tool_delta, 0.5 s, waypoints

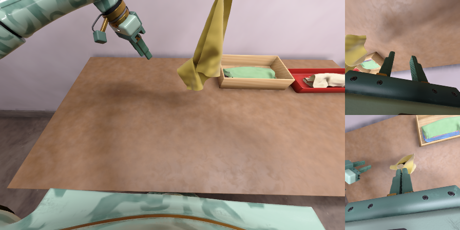R 109 44 368, 2 94 34, 100 -1 -5, 2. L -101 260 432, 39 92 12, -67 19 72, 36. Base. Camera 479, 0 84 54, 100 0 0

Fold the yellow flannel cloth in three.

R500500500500500500501 L508460470518481535502 B500500500
